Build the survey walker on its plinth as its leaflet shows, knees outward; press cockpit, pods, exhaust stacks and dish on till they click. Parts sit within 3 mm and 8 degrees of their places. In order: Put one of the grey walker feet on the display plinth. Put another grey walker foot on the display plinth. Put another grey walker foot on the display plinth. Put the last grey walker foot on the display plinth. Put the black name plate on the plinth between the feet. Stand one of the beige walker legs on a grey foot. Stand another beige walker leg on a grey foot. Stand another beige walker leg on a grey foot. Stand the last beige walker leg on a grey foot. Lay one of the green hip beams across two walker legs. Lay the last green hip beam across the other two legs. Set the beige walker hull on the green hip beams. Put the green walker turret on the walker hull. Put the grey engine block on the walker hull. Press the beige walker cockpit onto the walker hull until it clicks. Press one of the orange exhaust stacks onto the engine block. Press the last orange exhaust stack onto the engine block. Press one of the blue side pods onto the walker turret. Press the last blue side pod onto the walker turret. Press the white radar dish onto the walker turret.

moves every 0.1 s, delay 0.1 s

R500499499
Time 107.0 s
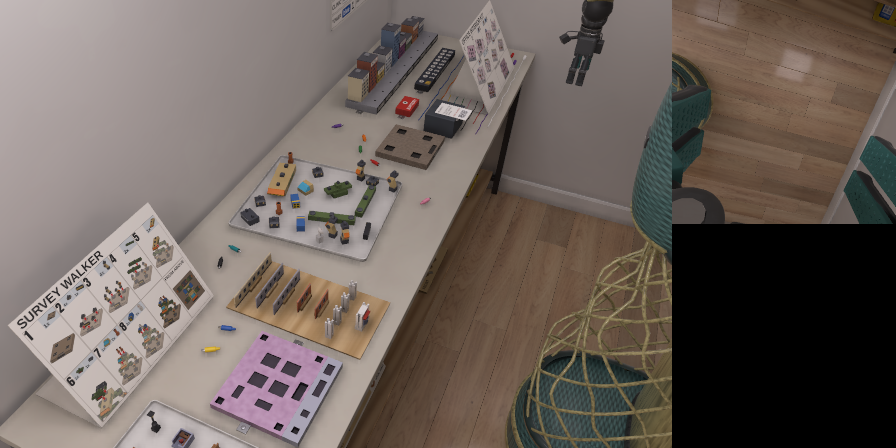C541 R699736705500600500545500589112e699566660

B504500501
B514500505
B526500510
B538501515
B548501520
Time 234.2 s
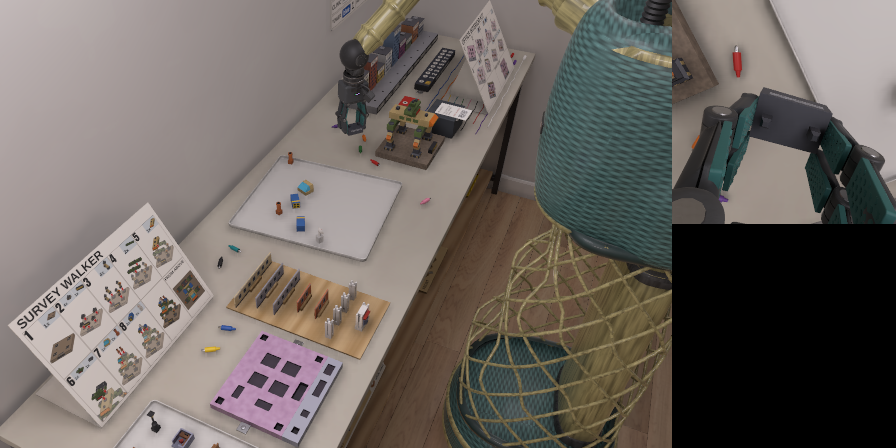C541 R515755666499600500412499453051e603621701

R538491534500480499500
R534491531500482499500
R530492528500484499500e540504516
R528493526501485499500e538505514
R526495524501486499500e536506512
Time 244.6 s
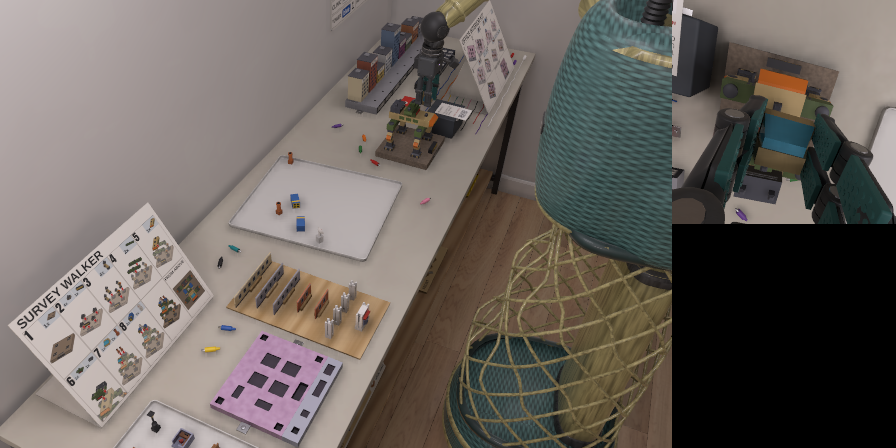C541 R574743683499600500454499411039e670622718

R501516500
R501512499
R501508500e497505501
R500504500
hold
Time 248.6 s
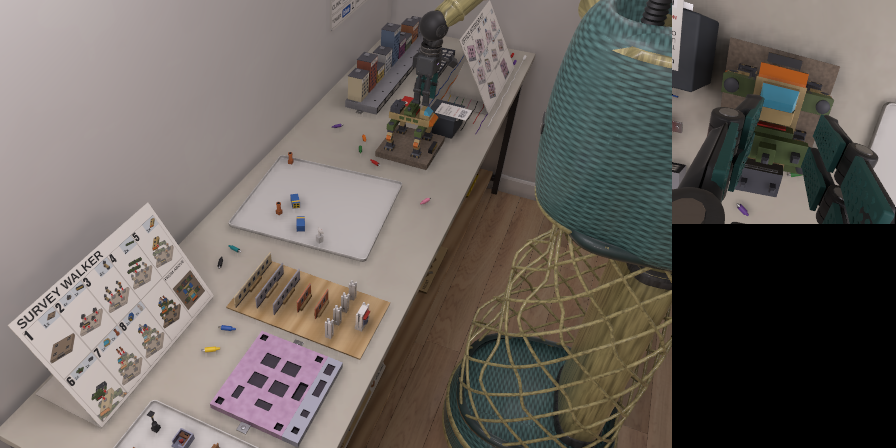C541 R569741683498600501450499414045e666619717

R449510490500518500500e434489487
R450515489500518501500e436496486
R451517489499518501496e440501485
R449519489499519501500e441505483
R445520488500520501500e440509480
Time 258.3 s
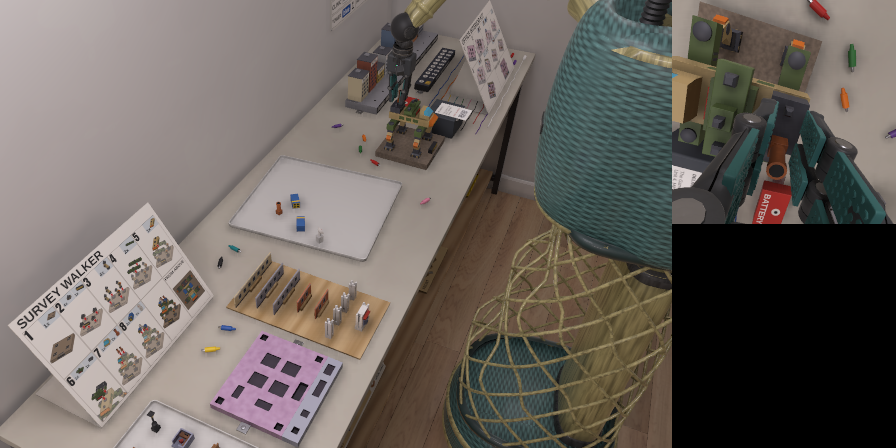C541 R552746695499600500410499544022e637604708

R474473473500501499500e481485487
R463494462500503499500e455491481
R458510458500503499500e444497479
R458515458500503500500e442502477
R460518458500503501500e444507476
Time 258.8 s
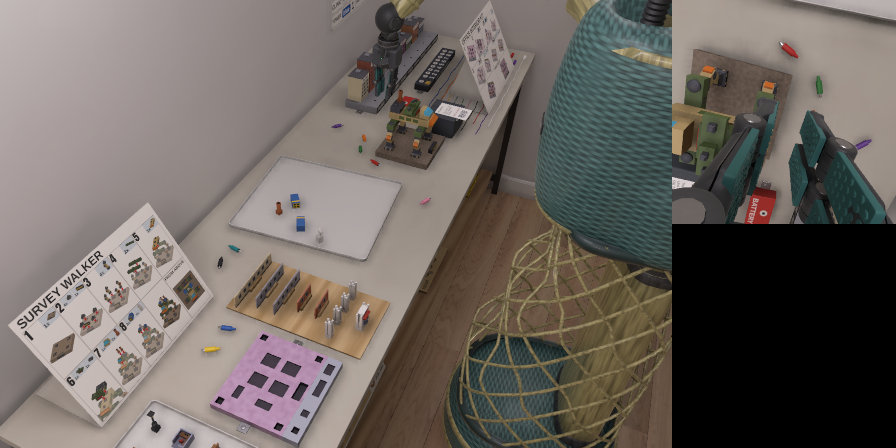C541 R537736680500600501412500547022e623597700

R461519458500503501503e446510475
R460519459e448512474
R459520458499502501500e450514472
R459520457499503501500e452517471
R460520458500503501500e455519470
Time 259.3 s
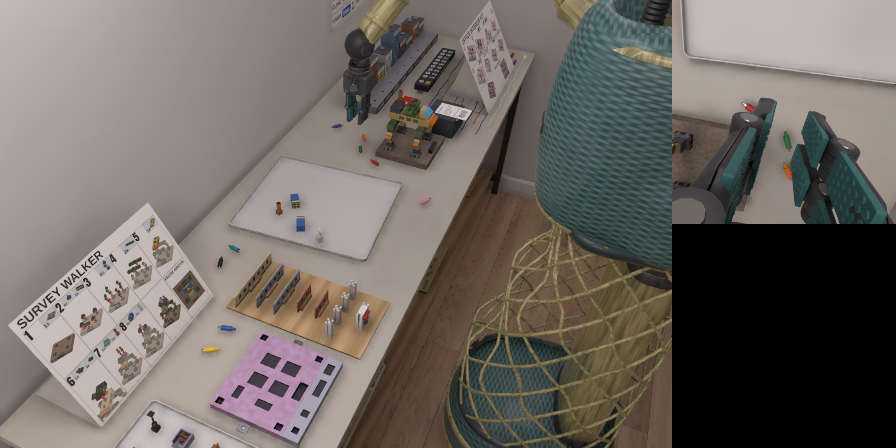C541 R515747658500600501414500551025e593602686

R460519459500503501500
R460520460500503501500
R460519459500503501500
R460520459500503501500e464526468
R459520459499503501500
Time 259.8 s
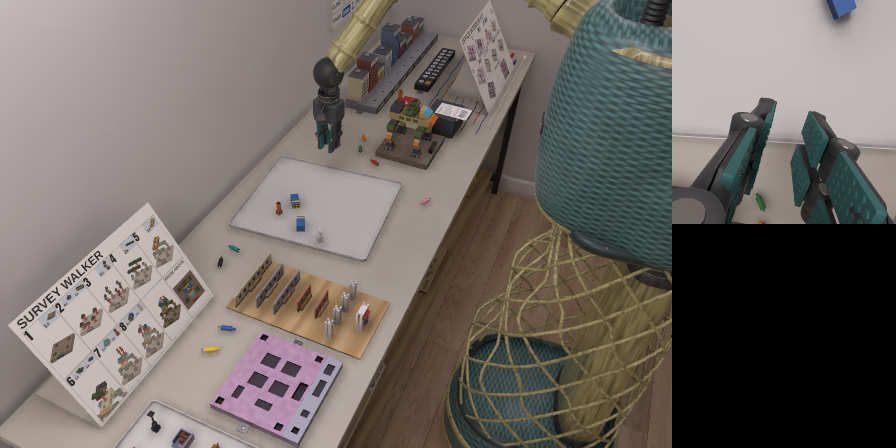C541 R493757635500600501417500556025e570613668

R459520460
R459520459500502501500
R459520458500503501500e472532462
R460520459500503501500e474536463
R462519461500503501500e476535461
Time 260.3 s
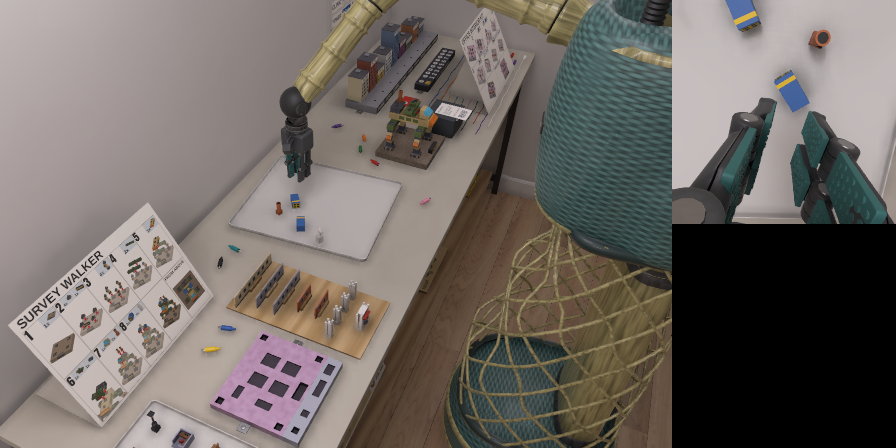C541 R468769611501600500420501561025e550634645

R468519468e482532467
R475519475500502501500e487529473
R485515486e493519483
R494511495e498510493
R499506500e500504499
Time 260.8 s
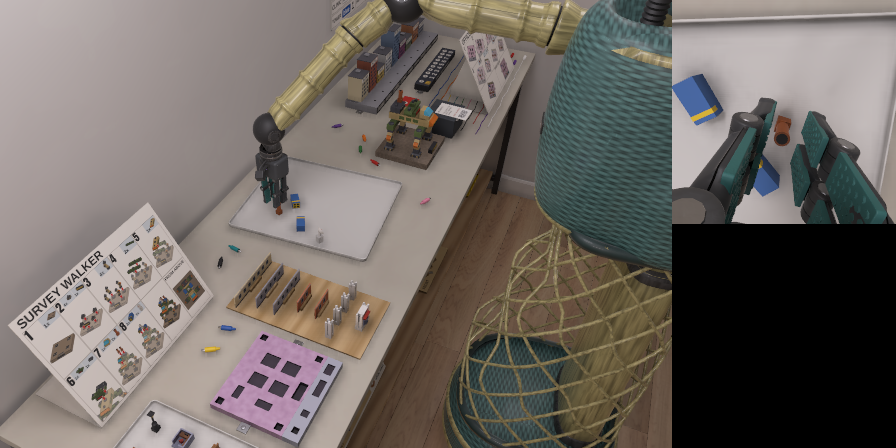C541 R455778597501600499423501563025e543647633

R500502500e500500499
Re501499501
R500500500
hold
hold
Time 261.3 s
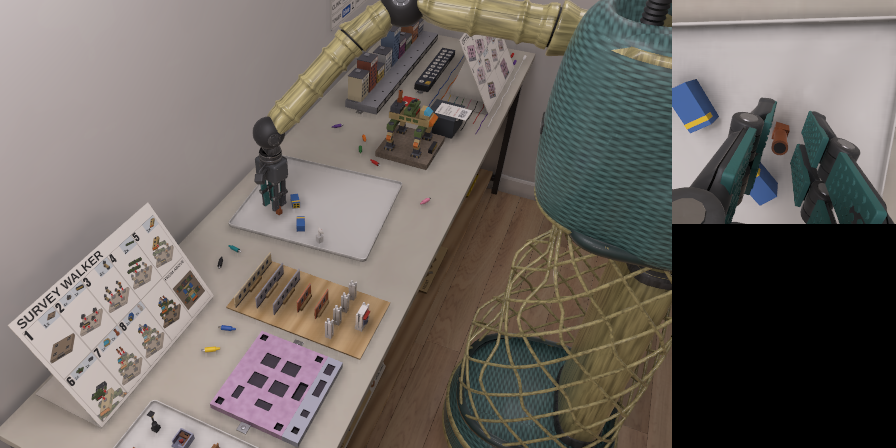C541 R455780597500600500423500563025e543648633

hold
R500499500
R500499501
hold
hold
hold
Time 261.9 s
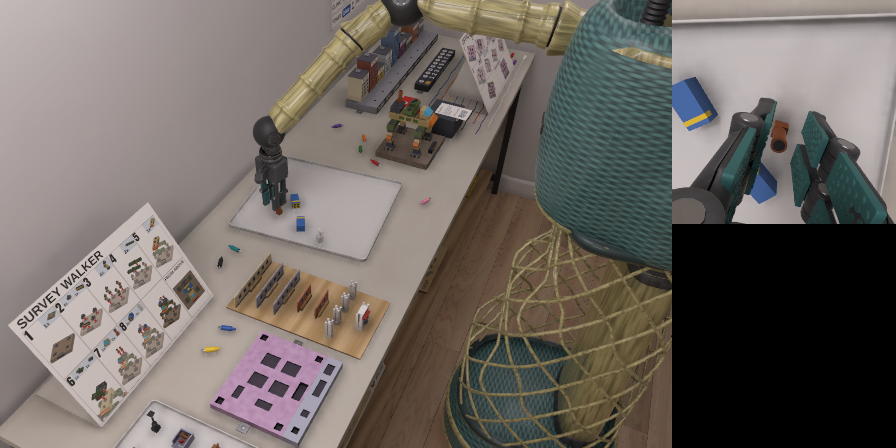C541 R455780598500600500423500563025e543648633

R500507500500501500500
R500515500500502500500
R500520500
R500520500
R501516499
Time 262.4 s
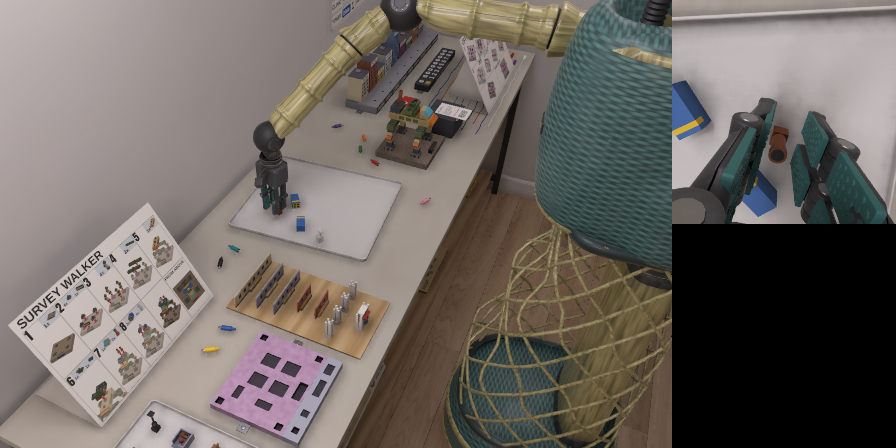C541 R455785598500600499424501565025e542652632

R501512499500500501475
hold
R500502500
hold
R501498500
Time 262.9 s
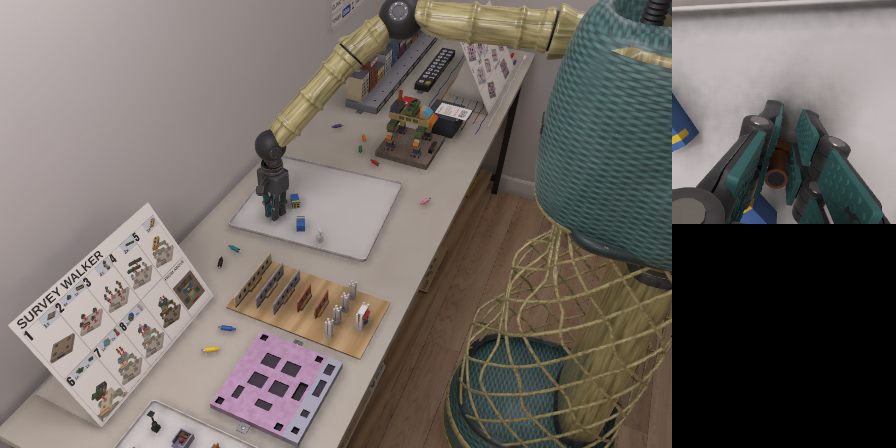C541 R455791598500600499424500565014e542656631

R503489502
R508480508e504480513
R519474519500499500500e510468525
R530472529500498499500e516462535
R534475533500497499500
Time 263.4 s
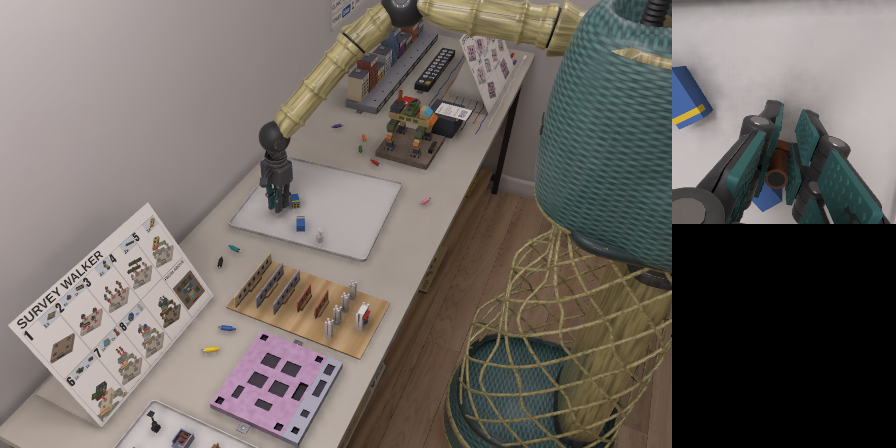C541 R459784602499600500423499564014e544647637

R535481534500497499500
R538483536500497499500
R541483539500497499500e526471538
R542482541500497499500
R542482541500497499500
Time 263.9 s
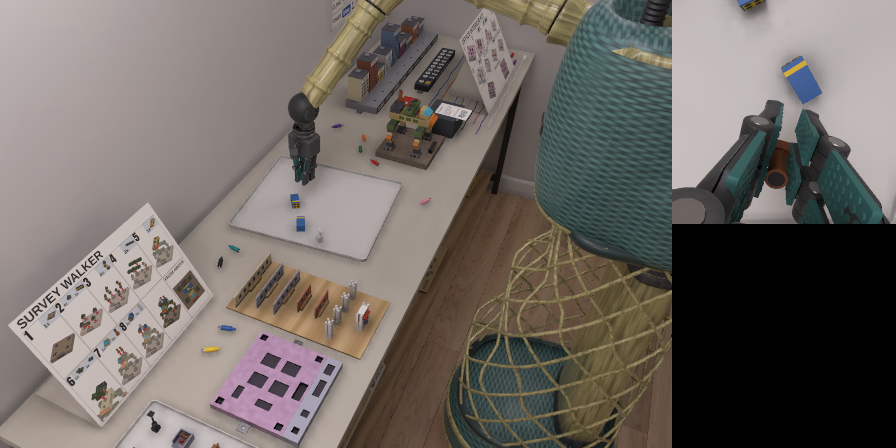C541 R481771623498600500420499559014e559625659

R541481540500497499500
R541481540500497499500e535477536
R541481540500497499500e537480536
R542482541500497499500e539479533
R542482541500496499500e541481532
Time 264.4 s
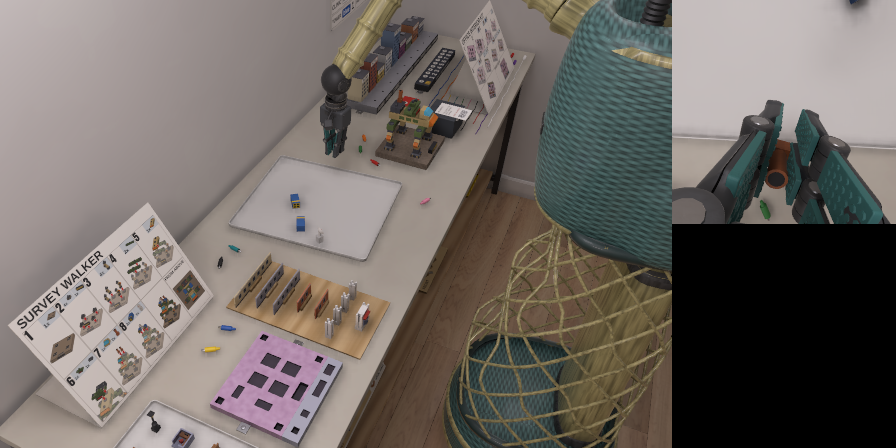C541 R502762642498600500417499555014e575613674

R542482540501497499500e543483531
R542482540501497499500
R542482540500497499500
R541482540500497499500
R540482540501497499500e552490527
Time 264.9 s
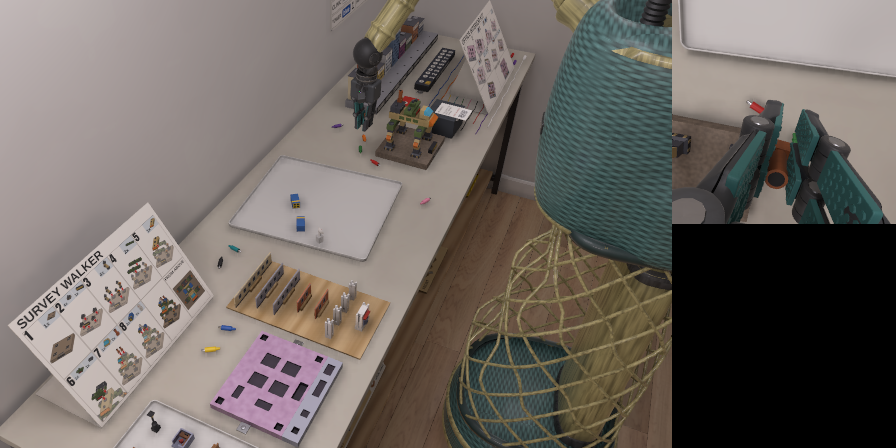C541 R525752664498600500413499550014e599603691

R538483538501497499500
R536486534500497499500
R531492530500497499500
R525499524
R515505515501499499500e515504507
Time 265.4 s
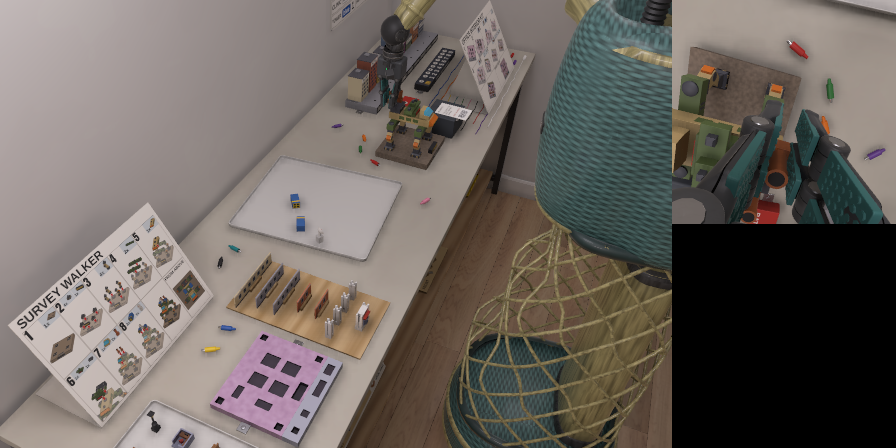C541 R544744684498600500411499545014e626600703

R506507507
R502505502
hold
hold
hold
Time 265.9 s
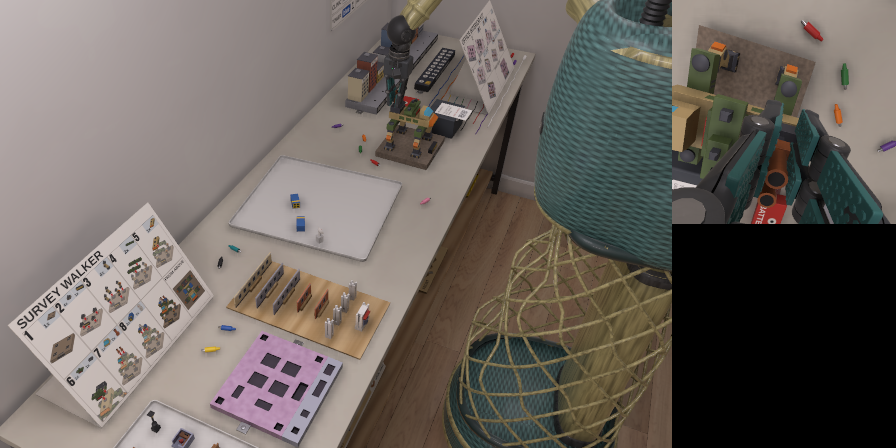C541 R549747688499600500410499544014e630601705

R500502500500500499500
R499506501
R499507500501499499500
R500507499
R501507499500500500500
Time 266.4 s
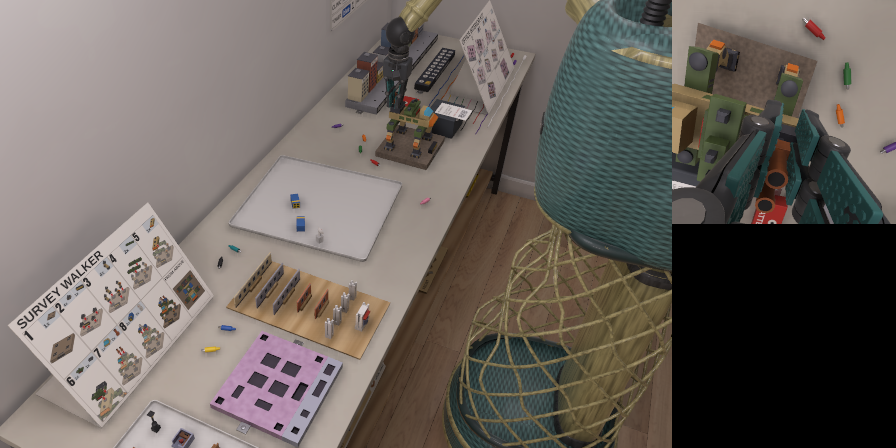C541 R549749688500600501410500543014e628602704

R501509499
R500511500
R500513500
R501514500
R501513500
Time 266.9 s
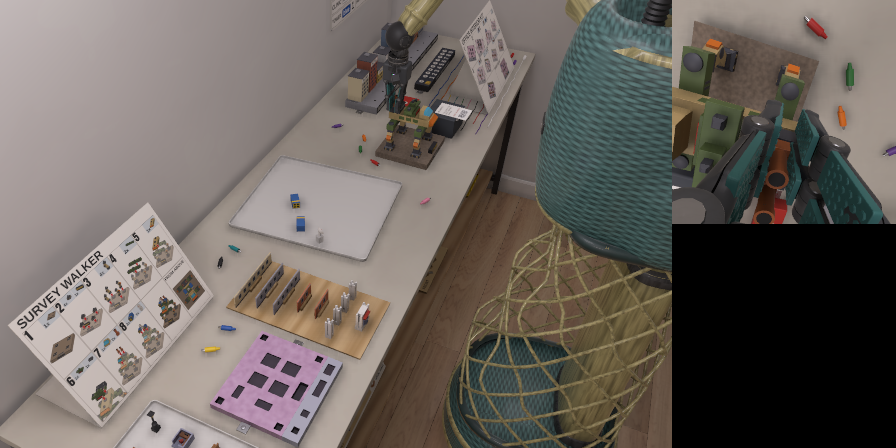C541 R549751688500600502410500543014e625603704

R501507500e504507505
R500502500e507505505
R501499500e507503504
R501497500e504500502
R500497499
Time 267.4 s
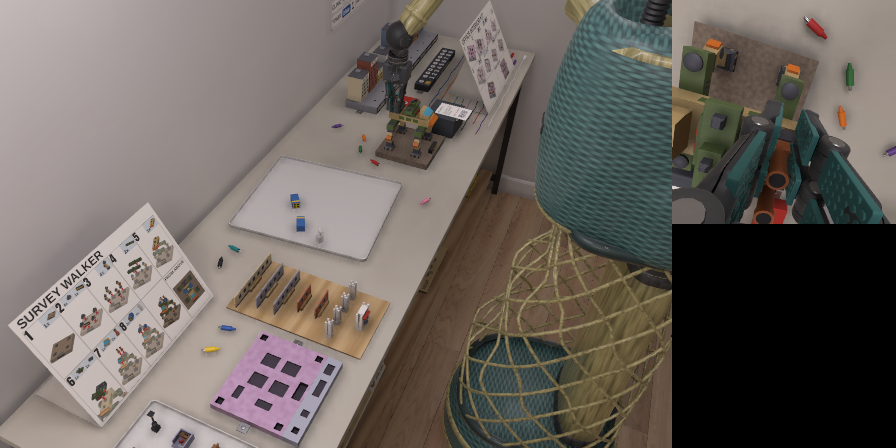C541 R549751688500600501410500543014e626603705

hold
hold
hold
R500501500
R500503499500500500510
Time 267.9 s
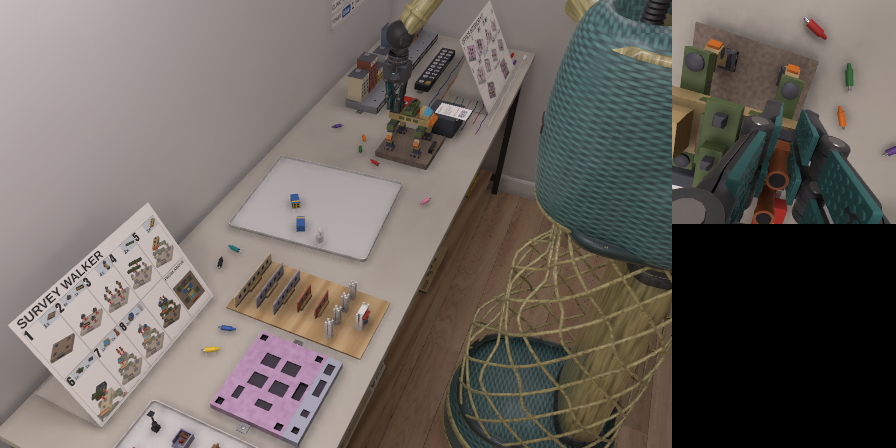C541 R549751688500600501410500543014e627603705

R500503499500500500508
hold
hold
R500498500
R500488500
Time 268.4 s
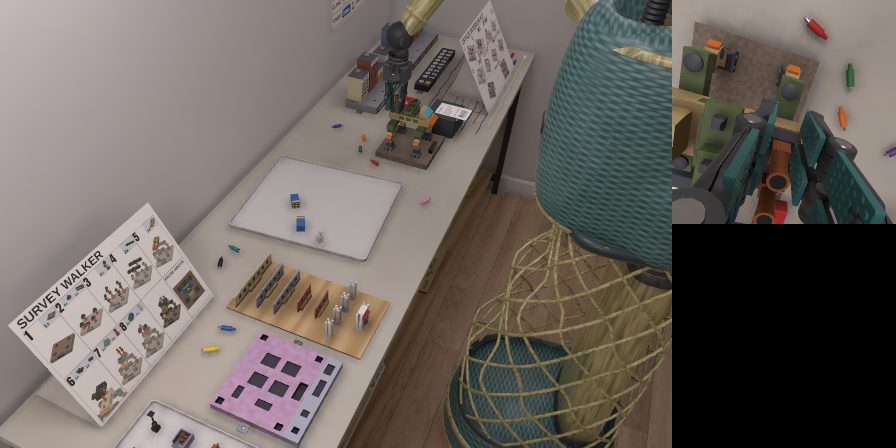C541 R549751688500600501410500543022e626604705

R499476498
R494464493500502500500e513483496
R486461485500505500506e505481492
R473478473500509500500e478485484
R461500463500512500509e452493476
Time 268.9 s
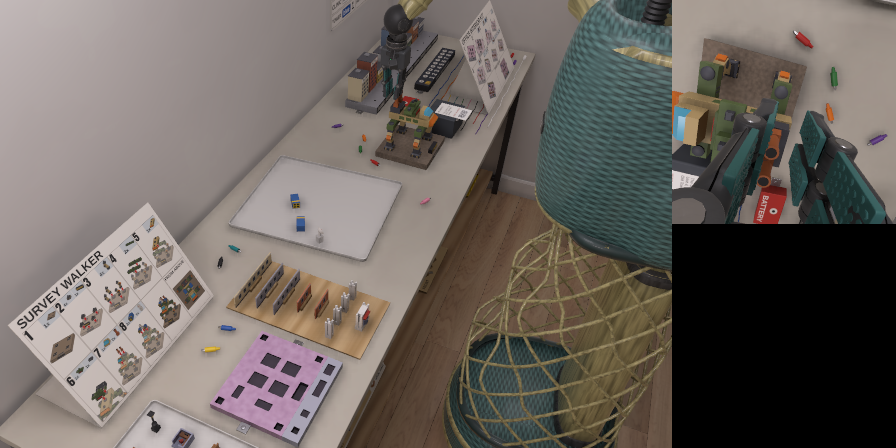C541 R545736684500600501412499548026e630597703

R458516461500513499500e442502474
R460521462500513500504e444507474
R462523462500513501500e444511472
R462525461500514501504e445514470
R460526460500514501500e447517468
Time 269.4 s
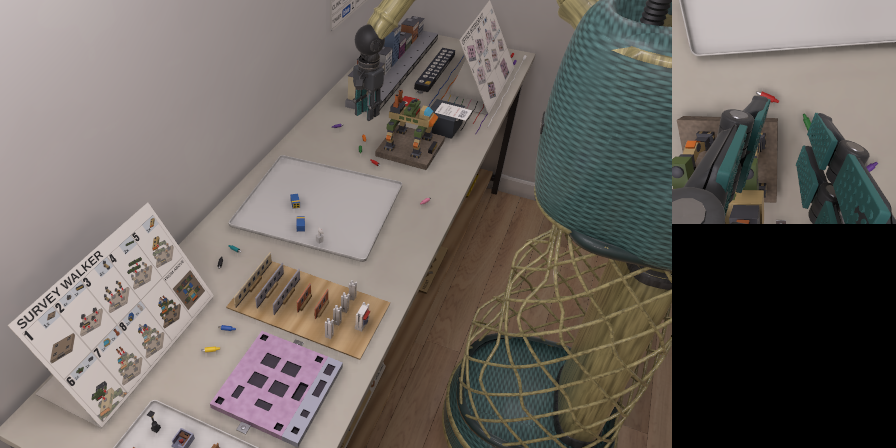C541 R523746663501600501427500568038e601597689

R458527460500514501503
R458527459500513501500
R459526459500513501504
R460526460499514501500e459526466
R459526461499514501504e463529467
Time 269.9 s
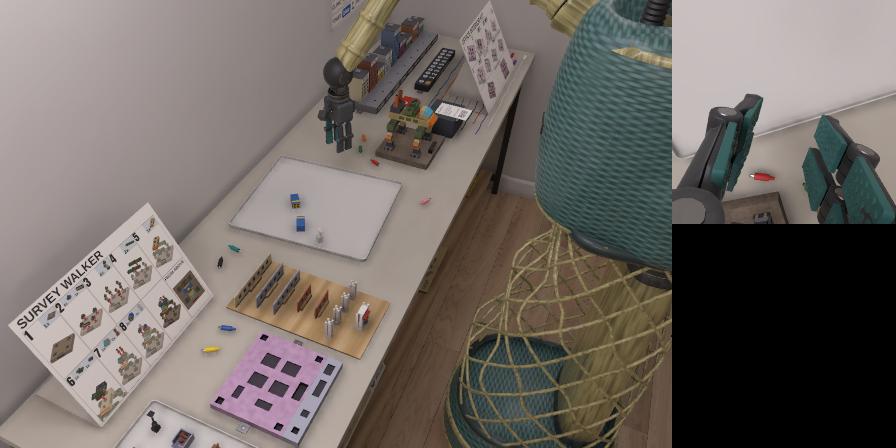C541 R500760641501600501447500585047e573608669

R459527461500514502500e464530464
R460527461500514501503
R461525461500513501500
R462525464500512501500
R468524470500510501500
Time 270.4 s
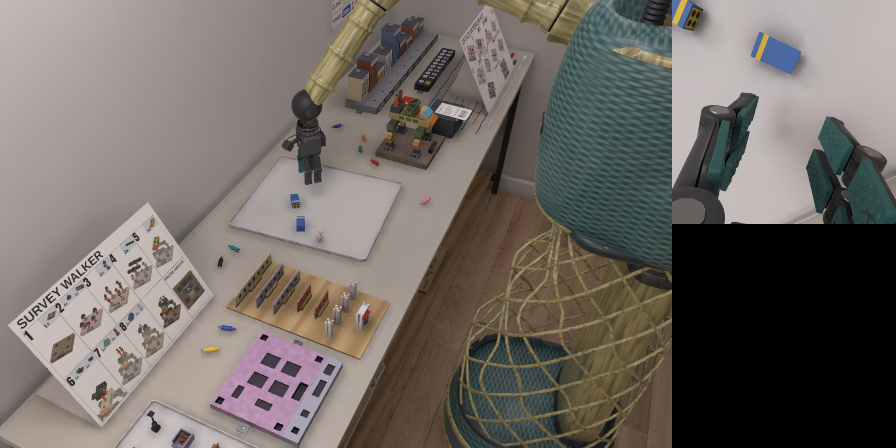C541 R478775620501600500470501595054e554625650

R476522477500508502500
R486517487500505502500e491520487
R494511495500502501503
R498506499
R499502499
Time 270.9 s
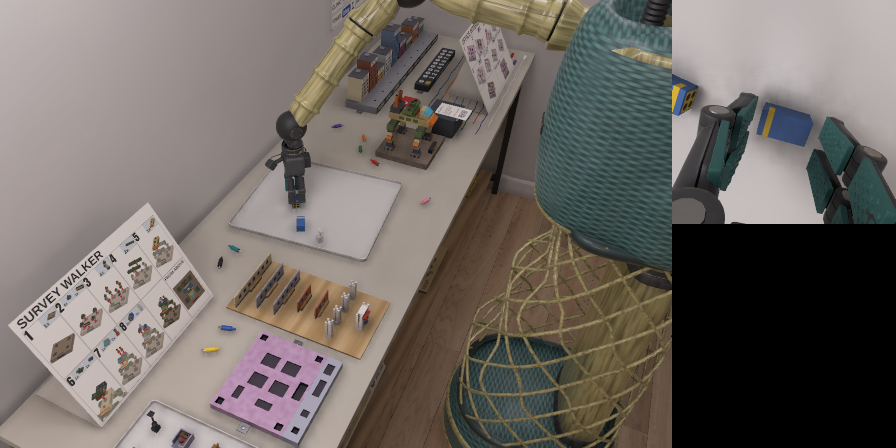C541 R469784612500600499480501598056e546638639

R500500500
hold
hold
hold
R500507500
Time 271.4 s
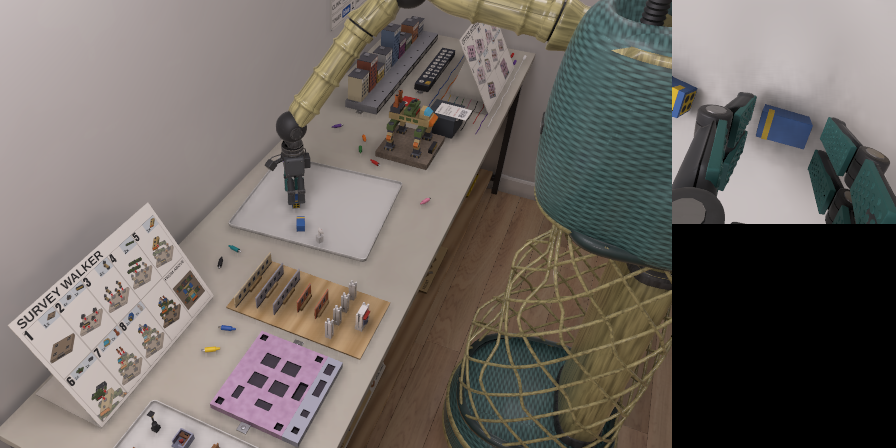C541 R469784612500600499480501598057e546638639

R500513500
R500514500
R500510500501500501460
R500505500501500501460
R500501499500500500460
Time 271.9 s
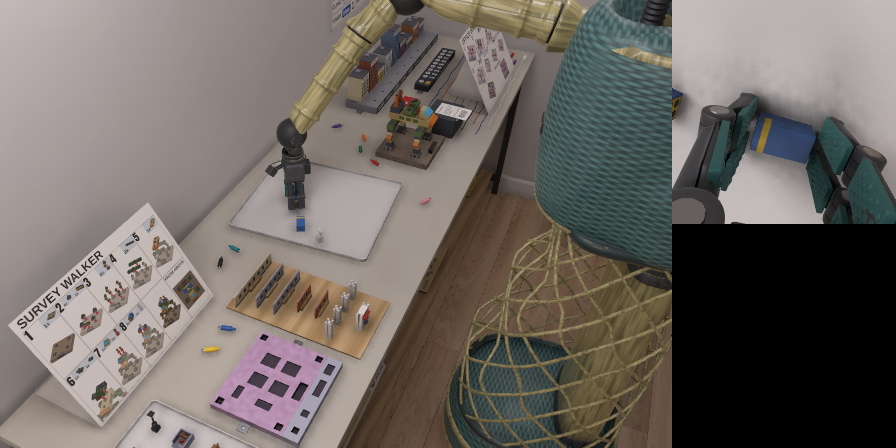C541 R469790612499600500480500598045e545642638

R500500500500500500490
R501499501500500500490
R505489504500499500490
R511480509500498500500
R520474518500495500500
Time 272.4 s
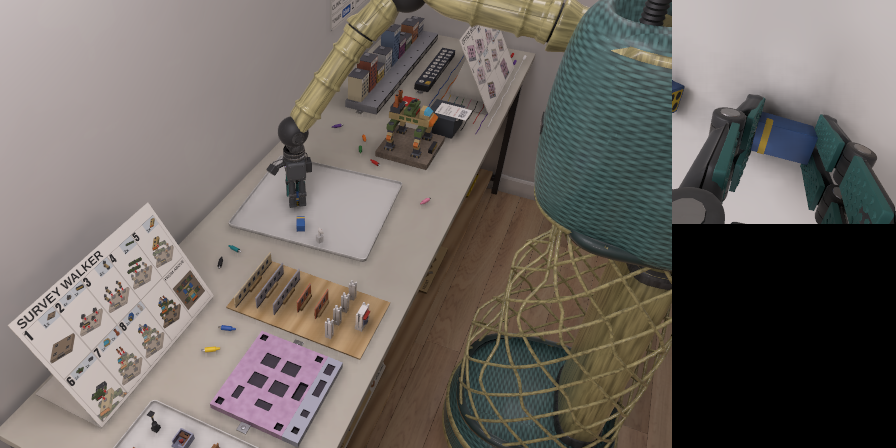C541 R470787613499600500479500598043e546641638

R530475525500492499500e519469530
R535475531500490499500
R538476533500489499500
R541475535500489499500
R544474537500489499500e533469538
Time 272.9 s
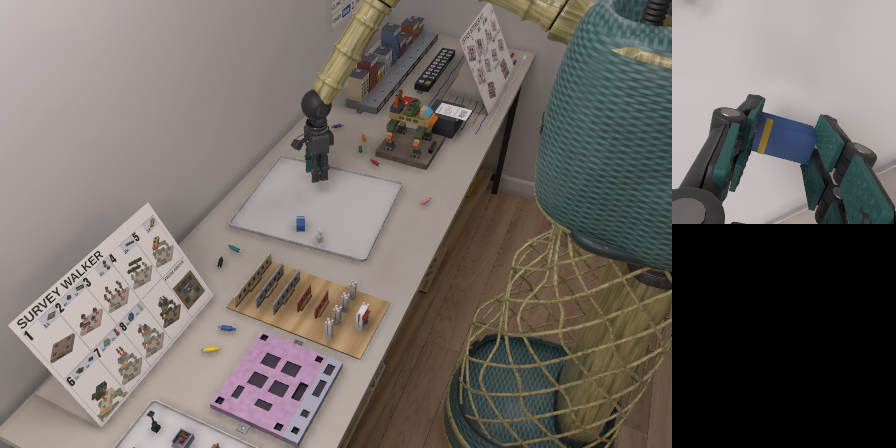C541 R488774628499600500463499593043e556623652

R544474538500488499500e537471540
R544475539500488499500
R544475538500488499500
R544474538500488499500
R544473537500488499500e549478536
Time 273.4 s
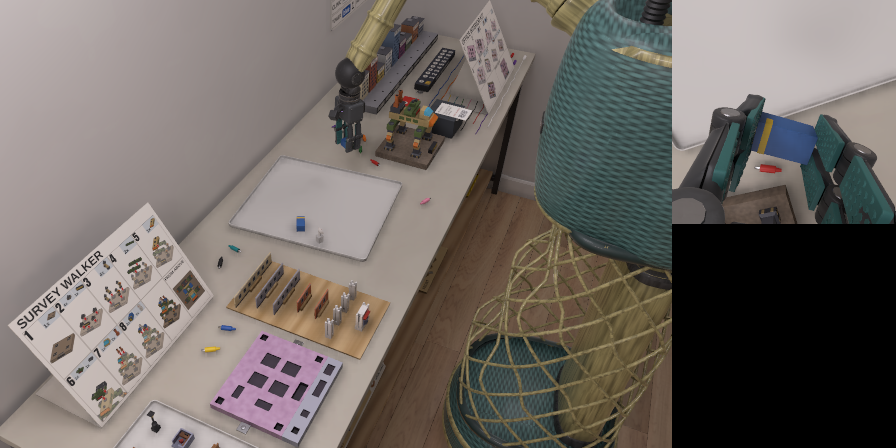C541 R512760649499600500444499583043e576606672

R544474538500488499500e552482536
R544474539501488499500e554483533
R543474538501489499500
R543475537500489499500
R542475536500488499500e561491527
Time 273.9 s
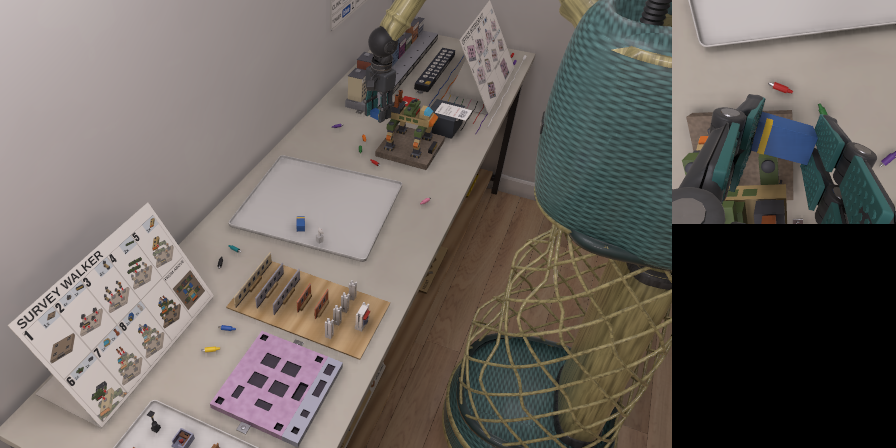C541 R538744671499600500425499567043e612593693

R538477534501489499500e558494523
R535481531501491499500
R533484529501491499500
R532487528501491499500
R530493526501492499500e542505513
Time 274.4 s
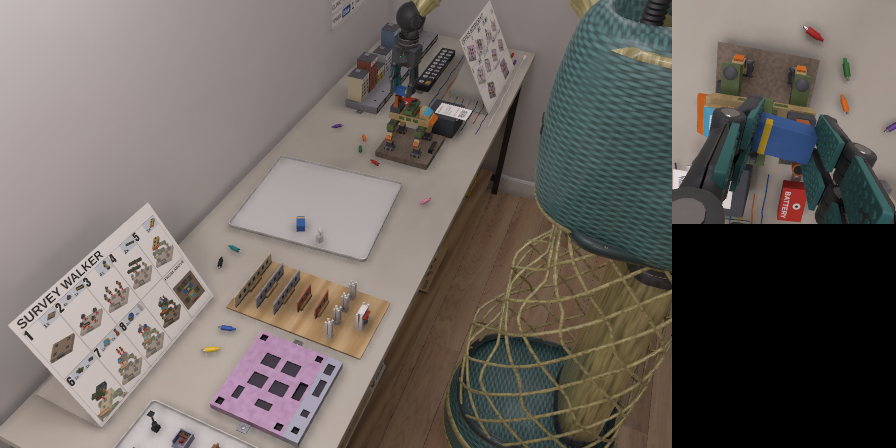C541 R558734688498600500414498552043e642591703

R527501524500493499500
R520512518500495499500
R511519511501497499500
R504520504501498499500
R501517500e491509503
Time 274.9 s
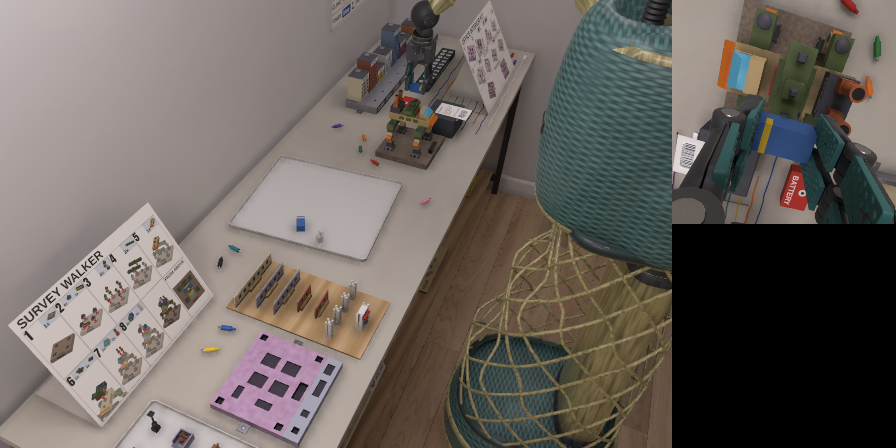C541 R567740697499600500410499544043e651595707

R501512499e495508503
R501508499
R500504500
hold
hold
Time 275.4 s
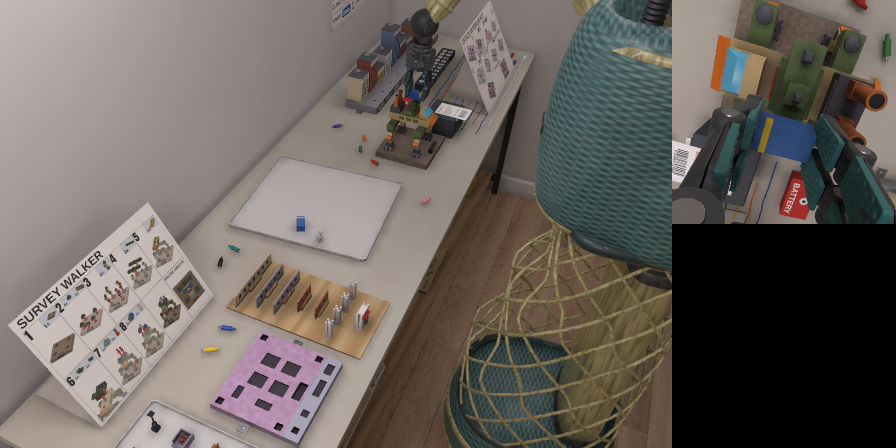C541 R567745697499600501410499544043e648599708

R500499498
hold
R500500500
hold
R500502500
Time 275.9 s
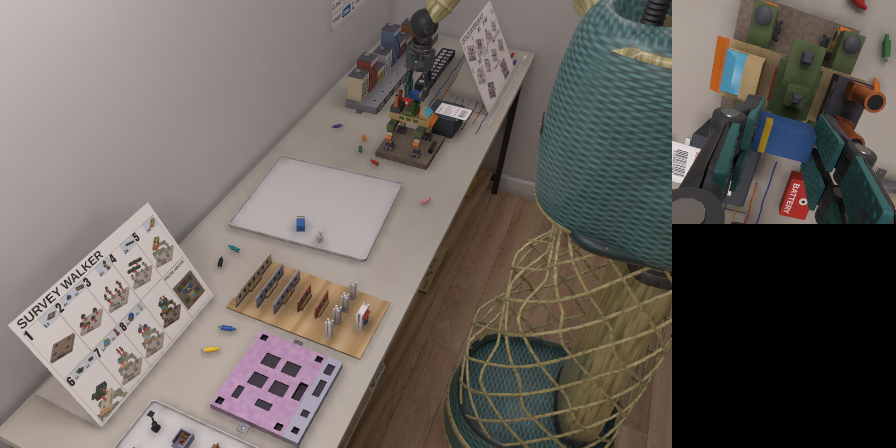C541 R567745697499600501410499544043e648599708

R500505499
R500508499
R500509500
R500511500
R500512499
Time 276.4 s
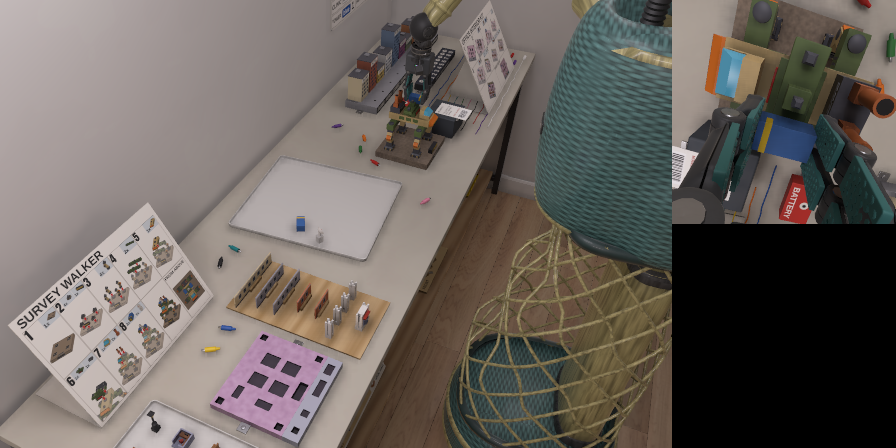C541 R567748697500600501410499544043e645600708

R500512499
hold
R500506499e500505502
R500499499e503502501
R500496499e504499500
